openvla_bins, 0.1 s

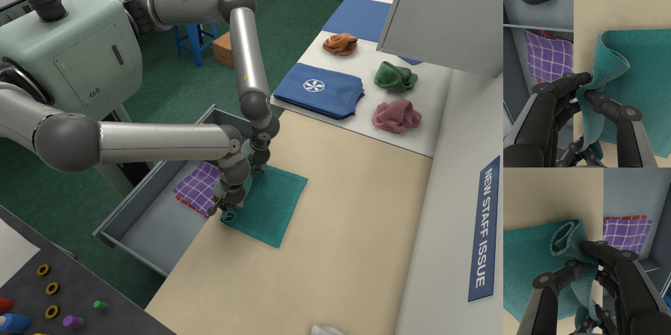R -75 110 846, -15 46 88, -86 -50 12, 2, tips 0 -5 142, 23 0 143, 0 15 149, -23 5 145. L -6 2 918, -19 49 85, 85 51 -11, 2, tips 0 5 141, 23 -4 144, 0 -15 147, -23 -7 145. Base. Camera 1592, -4 -59 -81

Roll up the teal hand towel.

127 129 130 128 126 129 0 128 128 128 128 128 128 128 128 128 128 128 128 127 129 130 129 126 129 0 128 128 128 128 128 128 128 128 128 128 128 128 128 128 128
